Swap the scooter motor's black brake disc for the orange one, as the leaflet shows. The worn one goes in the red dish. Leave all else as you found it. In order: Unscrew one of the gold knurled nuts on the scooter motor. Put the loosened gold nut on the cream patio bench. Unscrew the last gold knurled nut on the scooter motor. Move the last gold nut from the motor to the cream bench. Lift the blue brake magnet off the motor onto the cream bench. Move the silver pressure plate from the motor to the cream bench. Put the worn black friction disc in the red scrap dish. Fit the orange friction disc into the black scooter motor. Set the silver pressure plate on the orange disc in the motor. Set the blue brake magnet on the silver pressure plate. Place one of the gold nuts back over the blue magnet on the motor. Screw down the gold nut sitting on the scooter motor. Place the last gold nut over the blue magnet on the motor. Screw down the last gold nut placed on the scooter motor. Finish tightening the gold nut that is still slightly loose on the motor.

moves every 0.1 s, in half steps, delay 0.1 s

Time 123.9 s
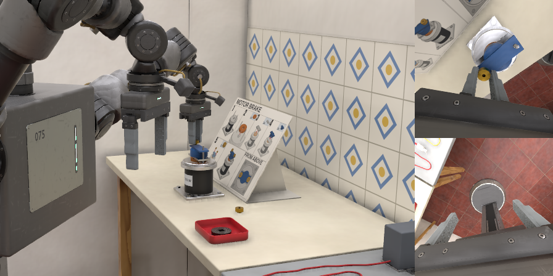C511 R473571548500600500465500406110e447493489 L493612777500600500426500432023e478533715

L498504500500618500500e502502498
L498504500500618500500e502502498
L498504500500610500500e502502500
L498504500500570500500
hold
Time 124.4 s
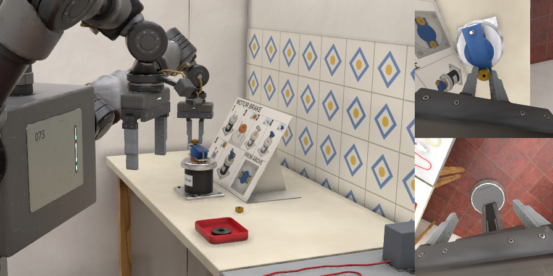C511 R473570548500600500465500406110e447493489 L493612777500600500404500528023e478533715

hold
hold
L498504500500500500510
L498504500500500500508
hold
hold
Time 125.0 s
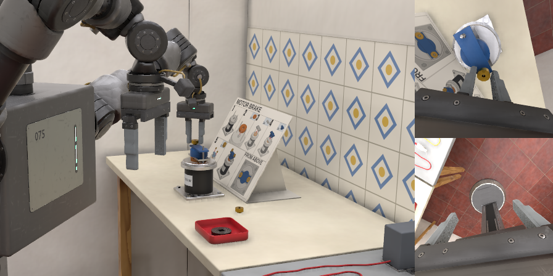C511 R473571548500600500465500406110e447493489 L493612777500600500405500532031e478534715

L500500500500476500500
L500498500500430500500
L500498498500398500500
L500498498500388500500
L500498500500386500500e487468491
